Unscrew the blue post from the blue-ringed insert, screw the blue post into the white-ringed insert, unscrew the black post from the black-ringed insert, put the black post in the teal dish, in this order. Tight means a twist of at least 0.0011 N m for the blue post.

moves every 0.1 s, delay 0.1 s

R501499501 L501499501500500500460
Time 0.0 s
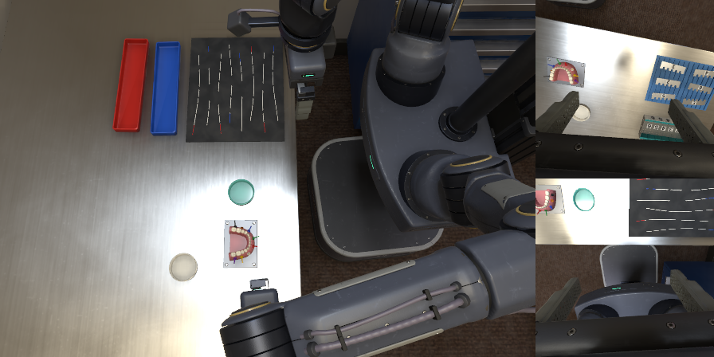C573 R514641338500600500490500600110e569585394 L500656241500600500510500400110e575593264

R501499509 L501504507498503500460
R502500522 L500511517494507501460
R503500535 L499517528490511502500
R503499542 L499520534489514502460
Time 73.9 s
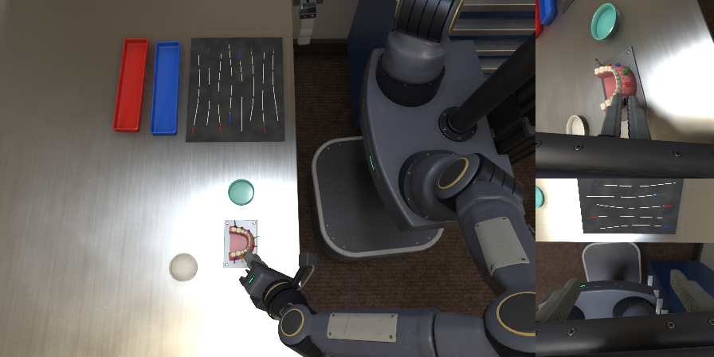C573 R516641373500600500490500600110e579586419 L492703273459571557577560480007e575609241

L501500501523460467500
L501499500523460468500
L501499500522461469500
L501499501522460468500
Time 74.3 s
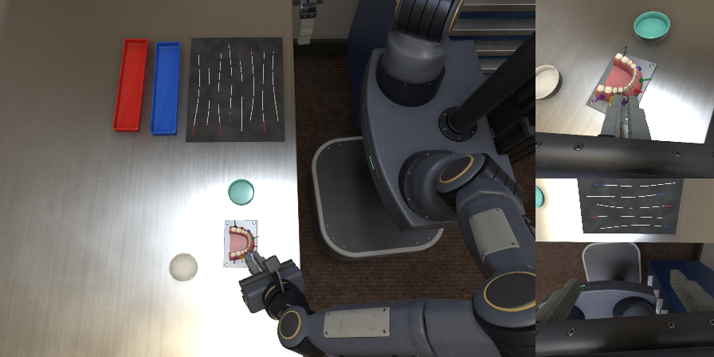C573 R516641373500600500490500600110e579586419 L492703273460571557588514545007e571606246

L501500501522461468500
L501499501522461468500
L501499500515473478500
L500499501507488490500
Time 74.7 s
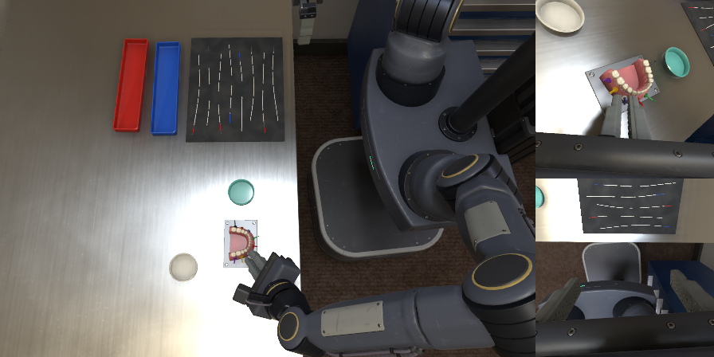C573 R516641373500600500490500600110e579586419 L492703273460572557542459581007e568604251

hold
hold
L501499500500500501497
hold
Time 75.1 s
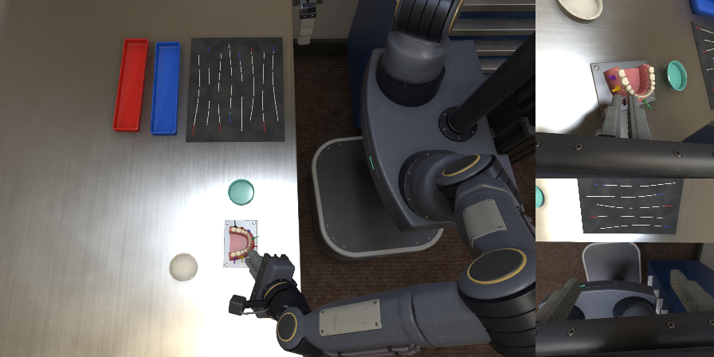C573 R516641373500600500490500600110e579586419 L492703273460571558529450582007e568604251

hold
hold
hold
L501499501493511509497e503502495
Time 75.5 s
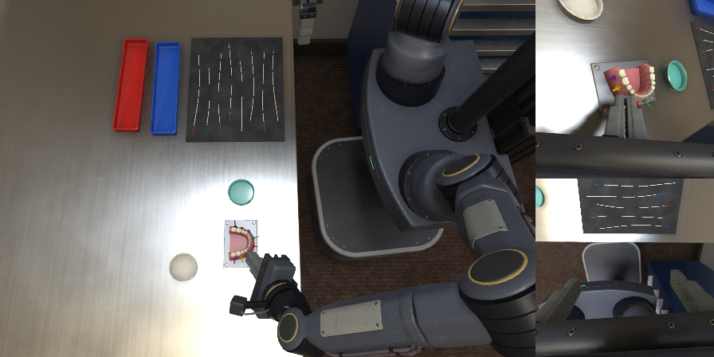C573 R516641373500600500490500600110e579586419 L492703273460571558529450582002e568604251

L501499501485526521500
L501499501480536529500
L501500501479537530504
L501499501479538531500
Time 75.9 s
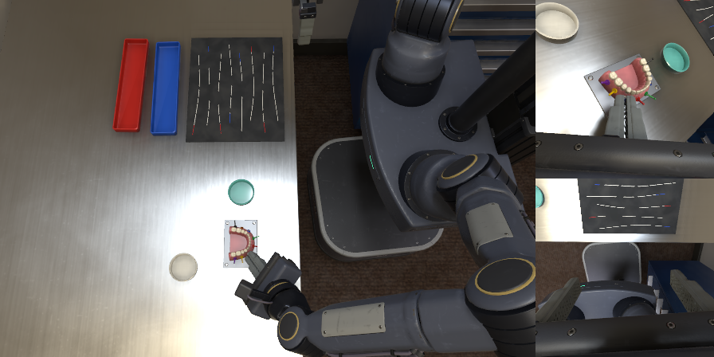C573 R516641373500600500490500600110e579586419 L492703273460571557564477573001e570605248

L501499501479537530500
L501499501478538531500
L501499501478538531500
L501499501479538530500
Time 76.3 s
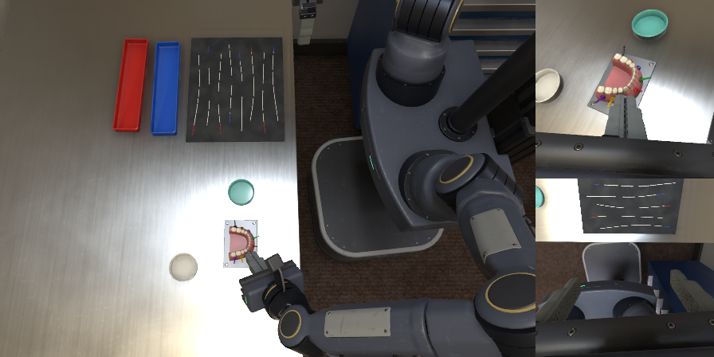C573 R516641373500600500490500600110e579586419 L492703273459571557591531527002e572607245

L501499500479538530500e508510486
L501499500479538530500
L501499500479538531500
L501499501479537531500
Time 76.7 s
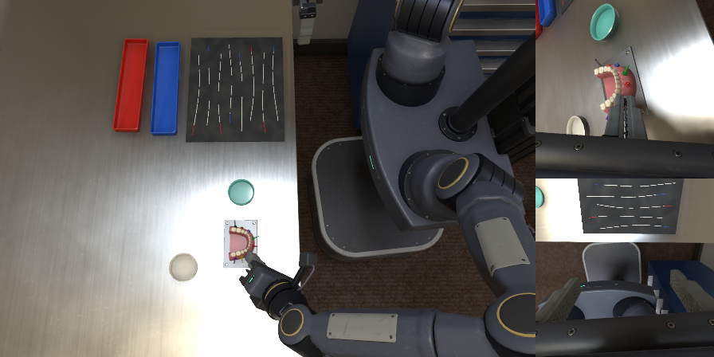C573 R516641373500600500490500600110e579586419 L492703273460571557566566464002e576610239

L501499501479537530500
L501499501478538530500
L501499501478538530500
L501499501479538531500
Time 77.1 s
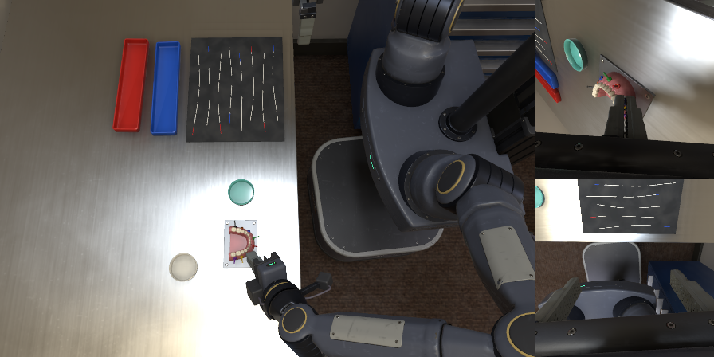C573 R516641373500600500490500600110e579586419 L492703273460571557502563423002e579615235

L501499501480537530500
L501499501479538531500
L501499501479538531500
L501499501479537530500
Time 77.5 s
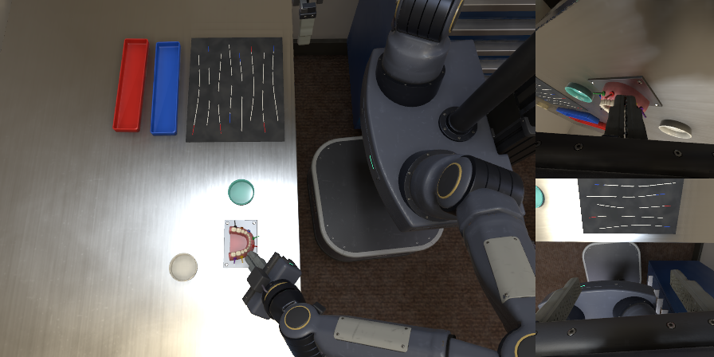C573 R516641373500600500490500600110e579586419 L492703273460571558436523427002e582621229

L501499501479537530500
L501499501479537530500e508523486
L501499501479538531500
L501499500479537530500
